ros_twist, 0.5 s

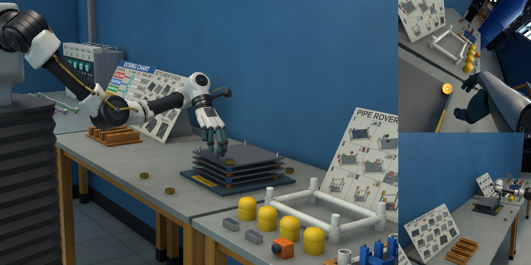R 453 -518 138, -2 -2 -100, -41 -91 3, 48, tips 17 14 125, 23 78 125, 5 78 125, -10 41 62, -22 40 55. Base. Camera -979 -1677 615, 74 63 -22, 65 -76 0

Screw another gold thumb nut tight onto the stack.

twist: {linear: {x: -0.142, y: 0.130, z: -0.102}, angular: {x: 0.03, y: -0.03, z: 0.80}}
gripper: {position: 0.048}
thumb: {thumb_x: -0.002, thumb_y: 0.001, thumb_z: 0.000}
index: {index_x: 0.000, index_y: 0.000, index_z: 0.000}
middle: {middle_x: 0.002, middle_y: 0.000, middle_z: 0.001}
ring: {ring_x: 0.000, ring_y: 0.001, ring_z: 0.004}
little: {little_x: -0.001, little_y: 0.000, little_z: 0.004}
cmd_vel: {linear: {x: 0.000, y: 0.000}, angular: {z: 0.000}}
